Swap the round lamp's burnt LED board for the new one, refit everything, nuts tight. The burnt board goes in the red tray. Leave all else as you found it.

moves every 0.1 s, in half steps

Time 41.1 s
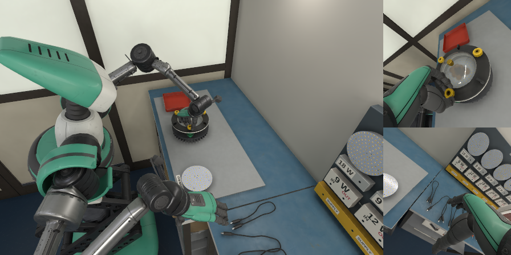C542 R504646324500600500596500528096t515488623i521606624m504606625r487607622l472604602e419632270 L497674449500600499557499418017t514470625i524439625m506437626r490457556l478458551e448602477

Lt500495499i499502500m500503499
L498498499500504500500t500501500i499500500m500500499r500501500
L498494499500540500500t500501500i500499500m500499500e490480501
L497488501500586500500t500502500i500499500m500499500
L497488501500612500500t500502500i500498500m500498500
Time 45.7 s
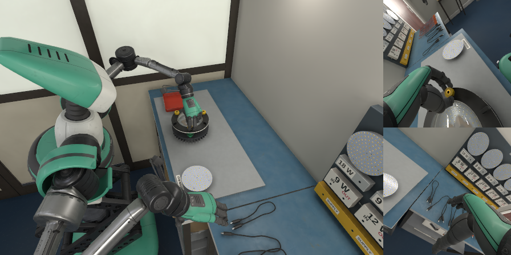C542 R504647323500600500596500527096t515488623i521606624m504606625r487607622l472604602e419632270 L496673449500600501461499592018t514469624i525437626m506436625r491460561l479460555e416618515

L496500500498412499500
L496500500501418498500t503487496r499499497l500499498
L496500500501420498500e493478496
L497500498501418498500e512502495
L497500498503414499500i498511497r500499499l500499498
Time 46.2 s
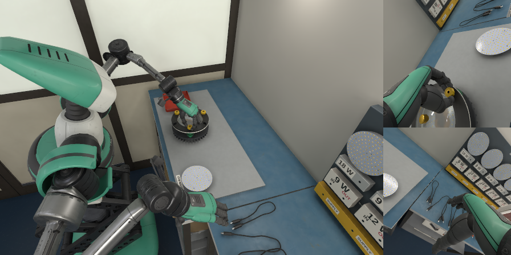C542 R504647323500600500596500527096t515488623i521606624m504606625r487607622l472604602e419632270 L496673449500600499404500529018t514469624i525436626m506436625r490459557l478459552e412611515

L497500498503404499500
L499498497501394498500
L499498497501386498500r500499499e585464434
L499498497503382499500
L500498496503380499500e590480414
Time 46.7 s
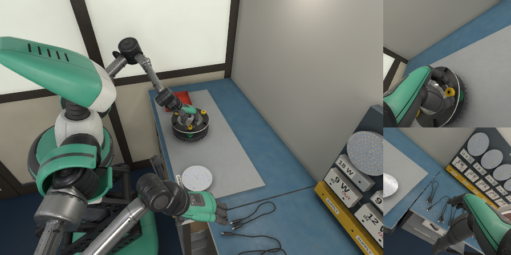C542 R504646324500600500596500528096t515488623i521606624m504606625r487607622l472604602e419632270 L496673448500600499423500436018t515469624i525437626m506436625r490458556l478458551e430605502

L502500497502380501500e580492415
L501500498502382501500e563482412
L501498498502382501500e547468407
L500496500502382501500e535464409
L501494503502382501500e529486431
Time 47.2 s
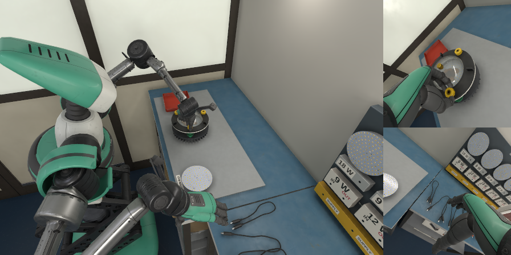C542 R504647324500600500596500527096t515488623i521606624m504606625r487607622l472604602e419632270 L496674448500600499511499401018t515470624i525437626m506437625r490458556l478458551e445599480

L502492501503416499500
L499498502502464501500
hold
hold
L500498500t500486496m500505498
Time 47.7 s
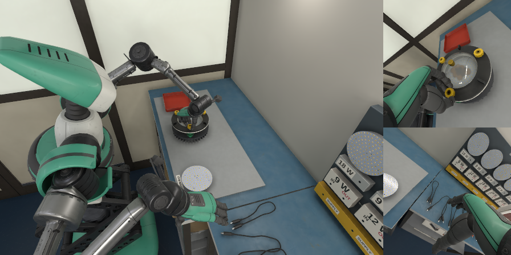C542 R504646324500600500596500528096t515488623i521606624m504606625r487607622l472604602e419632270 L496673448500600500557500418018t515470624i525437626m506437625r490458556l478458551e448600475

L500496500
hold
hold
Lt501488497i498509497m500504498
Lt501490498i498508498m500503499
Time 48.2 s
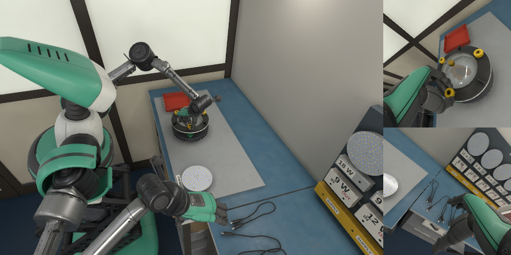C542 R504646323500600500596500527096t515488623i521606624m504606625r487607622l472604602e419632270 L496673448500600500557500418018t514470624i525438626m506437625r490458556l478458551e448599475

L500496500
L500484500i498507498
L500472500
L501464498
L502466497500502500500
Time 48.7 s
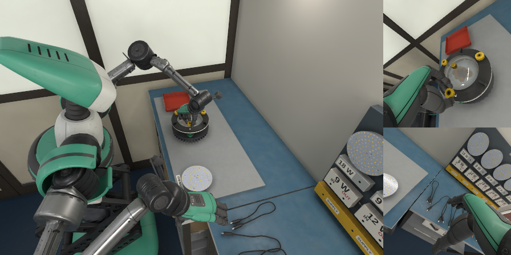C542 R504646323500600500596500527096t515488623i521606624m504606625r487607622l472604602e419632270 L496667448500600500557500418019t514471625i524438626m506437625r490458556l478458551e447598475

L501474494500512500500
L505480491500526500500
L509486484500550500500e489480496
L513492478500572500500e487478499
L514496471500586500500t502490498e483480509
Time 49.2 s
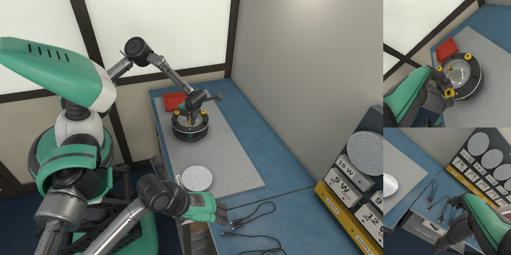C542 R504646323500600500596500528096t515488623i521606624m504606625r487607622l472604602e419632270 L499663445500600500524500403019t514471625i524438626m506437625r490458556l478458551e445593474

L516498468500594500500t502489497e481484517
L519500467500598500500t503487496i498508497m500504498e479488525
L519500467499598502500t503486496i498509497m500505498e475492534
L519500467499598502500e475498543
L516502468498596499500t501487497e473506549
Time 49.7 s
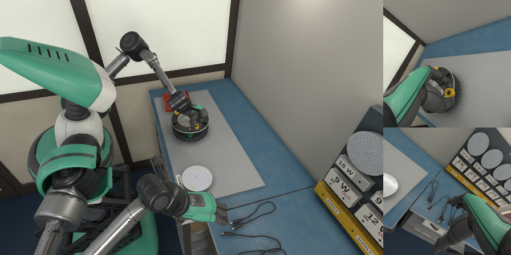C542 R504646323500600500596500528096t515488623i521606624m504606625r487607622l472604602e419632270 L504663436499600500439500421018t515470624i524437626m506437625r490458556l478458551e439591481

L513506473498590499500e474514552
L511512481500580500500e480524551
L510512487500558500500e485520538
L505510491497534501500e492514521
L504514493497516501500t501488497i499508497m500503499e499508509
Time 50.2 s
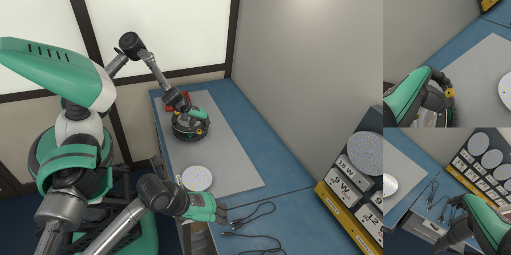C542 R504647324500600500596500527096t515488623i521606624m504606625r487607622l472604602e419632270 L506665431500600501404500472018t514471625i523437626m506437625r490458556l478458551e435595492

L504518493t501490498i499508498m500502500e507508500
L503522495i499507498e509508496
L502522497m500503499
L501520498
L500520500
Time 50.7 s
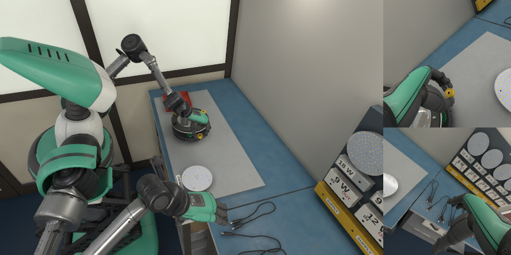C542 R504646323500600500596500527096t515488623i521606624m504606625r487607622l472604602e419632270 L507671429500600500403500474019t514471625i524437626m506436625r490458556l478458551e437597491

L498522499
L498522499
L500522500
L499520502
L500520500
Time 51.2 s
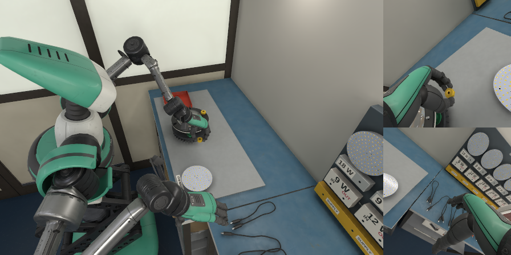C542 R504646323500600500596500527096t515488623i521606624m504606625r487607622l472604602e419632270 L507677429500600500403500474019t514471625i524437626m506437625r490458556l478458551e439600491

L500522500
L500522500
L500520500e506502494
L500520500
L500520500
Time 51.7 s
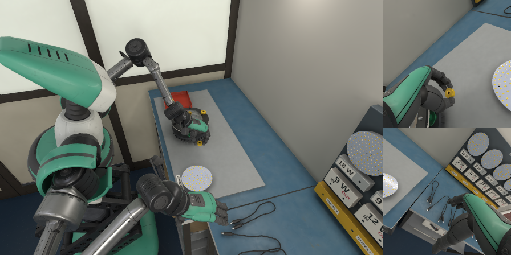C542 R504646324500600500596500528096t515488623i521606624m504606625r487607622l472604602e419632270 L507682429500600500403500474019t514471625i524437626m506437625r490458556l478458551e440601490

L497522501
L499522502
L500520500
L500520500
L500522500
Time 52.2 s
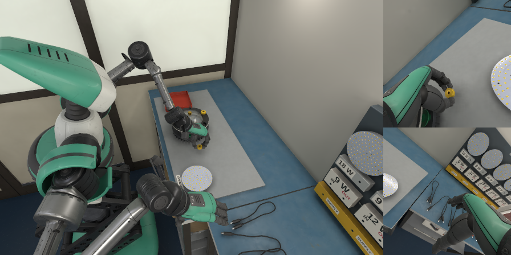C542 R504646323500600500596500528096t515488623i521606624m504606625r487607622l472604602e419632270 L507689429500600500403500474019t514471625i524437626m506437625r490458556l478458551e442605490

L500522500
L498522499
L498520499
hold
L500502500
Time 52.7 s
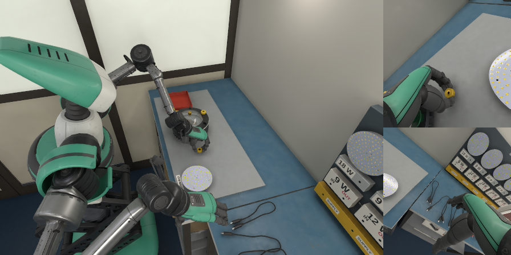C542 R504646323500600500596500527096t515488623i521606624m504606625r487607622l472604602e419632270 L507694429500600500403500474019t514471625i524437626m506437625r490458556l478458551e444607489

Lt503489497i499508498
hold
Lt502491498i499506498
Lt500497500i499502500m500501500
Lt499501500i500499500m500499500
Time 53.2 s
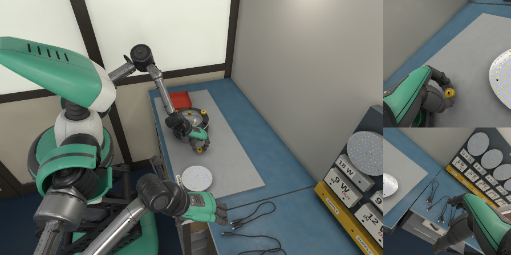C542 R504646323500600500596500528096t515488623i521606624m504606625r487607622l472604602e419632270 L507694429500600500403500474019t514471625i524437626m506436625r490458556l478458551e444607489

Lt500501500i500499500m500498500
Lt500502500i500498500m500498500
Lt500502500i500497500m500497500
Lt500505500i500494500m500495500r500501501l500501501
Lt501506500i500494500m500495500r500503503
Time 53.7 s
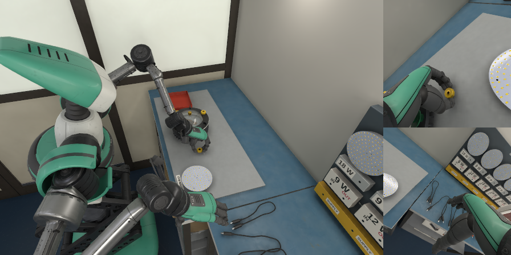C542 R504646323500600500596500527096t515488623i521606624m504606625r487607622l472604602e419632270 L507694429500600500403500474027t513475625i524433626m506432625r490458556l478459551e444607489

Lt501504499i500496499r500502506l500501504
hold
Lt501500500l501501506
Lr500500502
L500496500r500500502l501501504e498494499
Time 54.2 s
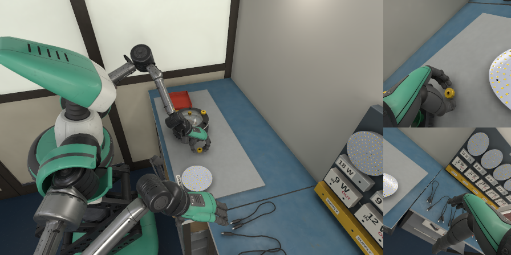C542 R504646323500600500596500528096t515488623i521606624m504606625r487607622l472604602e419632270 L507694429500600500403500474034t515478624i524429625m507429625r490460562l478460557e444607489

L500476500r500500502e492484502
L500454500r500500502e485476505
L499438502r500500502e482470503
L499434502e480468502
L500430500
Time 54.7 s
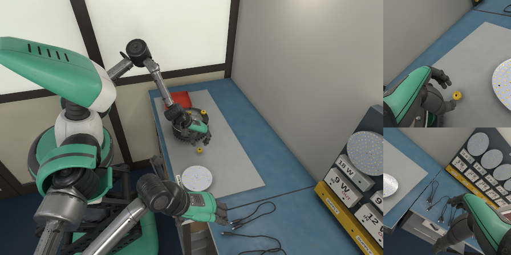C542 R504646323500600500596500527096t515488623i521606624m504606625r487607622l472604602e419632270 L507682430500600500403500474034t515478625i524429625m507429625r490460566l479461560e440601490

L500432500
L501432503
L500436507500504500500
L502454520500524500500e467490529
L505474531500550500500
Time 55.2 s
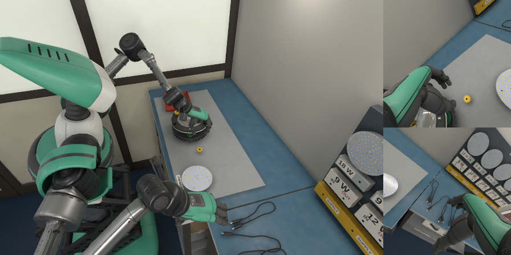C542 R504646323500600500596500528096t515488623i521606624m504606625r487607622l472604602e419632270 L508665431500600500402500481034t515478625i524429625m507429625r490460566l479461560e433596494

L504490544499568502500
L505500554499578502500
L507500555500580500500
L506500552500576500500
L506500552500576500500e489562531
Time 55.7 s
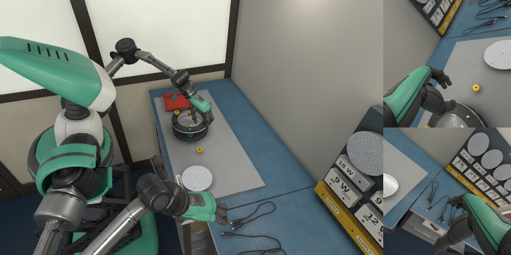C542 R504646324500600500596500528096t515488623i521606624m504606625r487607622l472604602e418632270 L509664445500600500412500547034t515478625i524429625m507429625r490460566l479461560e423609509

L508500553500580500500e503566518
L507502555500582500500e516554505
L507500555500582500500e528538491
L507498555500584500500e544526477
L507500555500584500500e555518465
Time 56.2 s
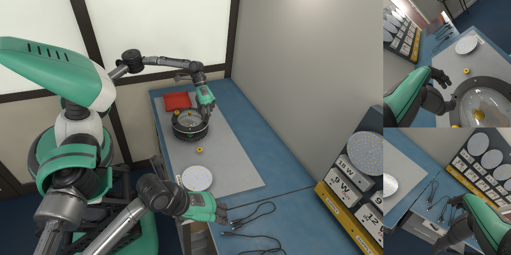C542 R504646324500600500596500527096t515488623i521606624m504606625r487607622l472604602e419632270 L511664458500600500460500592034t515478625i524429625m507429625r490460566l479461560e428621510

L507500555500584500500e564514454
L507500555502584501500e569506441
L507500555502582501500e575500428
L507500551502580501500e571492414
L503508539503562502500
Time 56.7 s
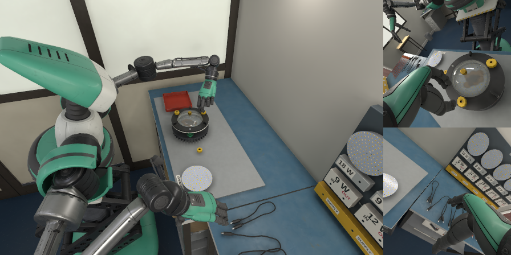C542 R504646324500600500596500527096t515488623i521606624m504606625r487607622l472604602e419632270 L513664475500600498541502591034t515478625i524429625m507429625r490460566l479461560e445623493

L504516525504538500500
L503514515504518500500
hold
L499500502
hold
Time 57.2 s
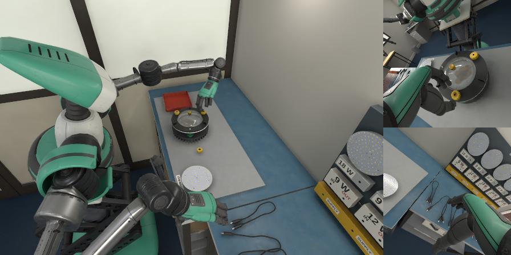C542 R504646324500600500596500528096t515488623i521606624m504606625r487607622l472604602e419632270 L514667478500600500557500582034t515478625i524429625m507429625r490460566l479461560e450624486

Lt500498500m500501500
L499510502t500496499i499501500
L499526502t500499500
L499532502i500501500
L499528502t500501500
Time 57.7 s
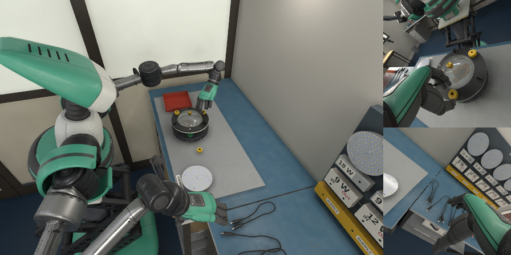C542 R504646323500600500596500528096t515488623i521606624m504606625r487607622l472604602e419632270 L513671478500600500557500582031t515476624i523430625m506430625r490460566l479461560e450626487

L500520500
L498510499500502500500
hold
Li501494502
Lt500499500i501495502m500501500
L499504502t500495500i501500501m500505500
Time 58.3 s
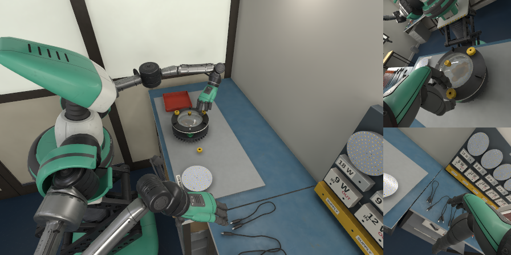C542 R504646323500600500596500527096t515488623i521606624m504606625r487607622l472604602e419632270 L513673478500600500557500582028t515476624i523435625m506430625r490460566l479461560e450627487

L501504503i500502501
Lt500495500i500502501m500505500
Lt500496500i500498501m500505500
Lt500501500m500505500
Lt500498499i500502499m500501499
Lt501491498i500505499m500503498r500500499l500500499
Lt501484496i499507498m499506497r500500497l500500497
